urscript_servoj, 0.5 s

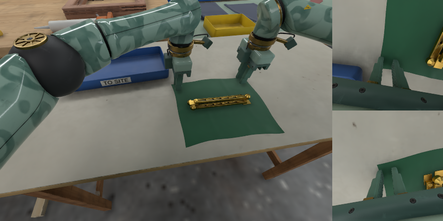R joints 111 48 -95 82 -121 108 86, 603 -315 13, 1 0 -100, -100 -6 -1, 19. L joints 108 -11 -91 49 128 -110 8, 588 -79 13, 0 -1 -100, -100 -5 0, 19. Torso joints 189. Base. Head -5 52. Camera 210 -6 354, 61 -5 -79, -9 -100 0
servoj([1.9360, 0.8314, -1.6663, 1.4316, -2.1101, 1.8789, 1.5080]) # right
rq_move(210) # right
servoj([1.8825, -0.1856, -1.5841, 0.8534, 2.2362, -1.9171, 0.1367]) # left
rq_move(210) # left
set_torso([0.189])
set_base([0.000, 0.000, 0.0000])
set_head([-0.0861, 0.9069])

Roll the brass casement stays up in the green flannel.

servoj([1.9286, 0.8526, -1.6635, 1.4676, -2.1132, 1.8709, 1.5267]) # right
rq_move(245) # right
servoj([1.8782, -0.1796, -1.5854, 0.8722, 2.2459, -1.9202, 0.1522]) # left
rq_move(246) # left
set_base([0.000, 0.000, 0.0001])
